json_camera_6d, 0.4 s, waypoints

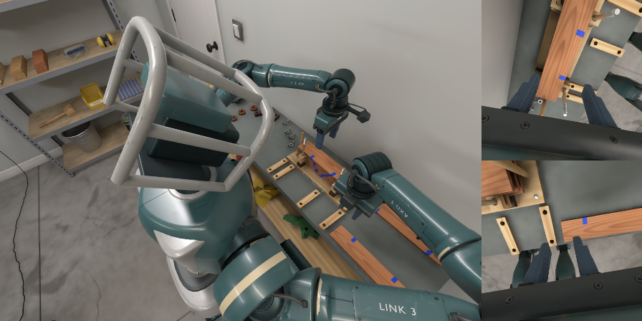R 315 144 647, 15 61 78, 58 58 -57, 34. L 286 -70 748, 11 64 76, -77 54 -34, 63. Base. Camera 750, -11 -64 -76
{"right": {"position": [0.315, 0.144, 0.647], "rotation": [0.800, -0.536, 0.269, 0.581, 0.582, -0.570], "gripper": 0.034}, "left": {"position": [0.286, -0.070, 0.748], "rotation": [0.633, 0.544, -0.551, -0.766, 0.543, -0.344], "gripper": 0.063}, "base": [0.000, 0.000, 0.000]}

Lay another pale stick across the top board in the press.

{"right": {"position": [0.305, 0.166, 0.714], "rotation": [0.839, -0.468, 0.276, 0.533, 0.609, -0.587], "gripper": 0.034}, "left": {"position": [0.212, -0.085, 0.764], "rotation": [0.977, 0.071, -0.203, -0.184, 0.767, -0.614], "gripper": 0.032}, "base": [0.000, 0.000, 0.000]}
